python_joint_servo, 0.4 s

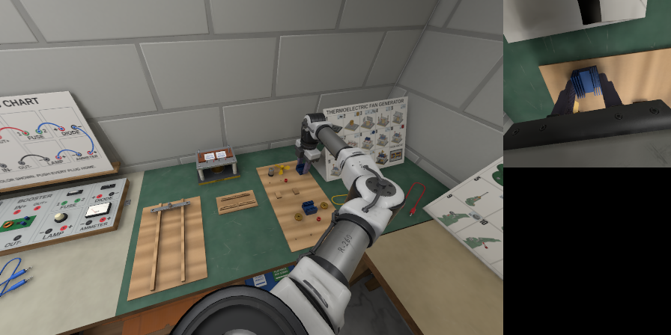R joints 61 90 -94 63 -88 86 -101, 804 -325 24, 0 0 -100, -98 -21 0, 40. Torso joints 658. Base. Camera 252 -13 588, 72 -11 -69, -15 -99 0
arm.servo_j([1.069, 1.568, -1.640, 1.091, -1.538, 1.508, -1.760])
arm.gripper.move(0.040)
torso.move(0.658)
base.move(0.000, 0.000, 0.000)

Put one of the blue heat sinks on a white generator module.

arm.servo_j([1.070, 1.580, -1.633, 1.094, -1.531, 1.520, -1.759])
arm.gripper.move(0.030)
